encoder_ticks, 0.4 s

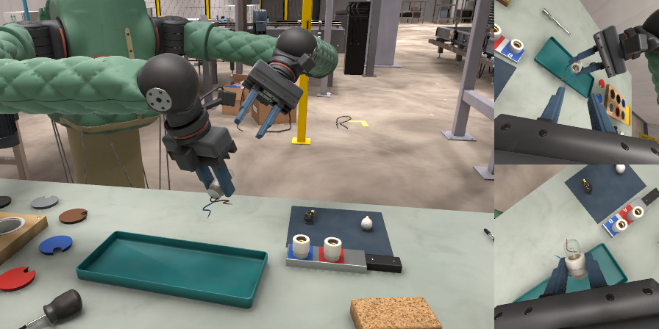R joints 88 31 -85 72 -74 79 -70, 957 -103 990, -4 40 -91, 94 33 10, 29. L joints 81 37 -73 93 -80 52 -155, 901 5 1070, 25 -75 -61, -51 -64 58, 40. Torso joints 625. Camera 1509 -431 1292, -76 53 -38, 58 82 -1
3052,2399,1080,2871,1211,2948,1247,29,2969,2467,1212,3105,1141,2635,283,40,625

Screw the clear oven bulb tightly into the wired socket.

3095,2343,980,2779,1077,3033,1132,0,2970,2467,1212,3106,1140,2635,284,40,625
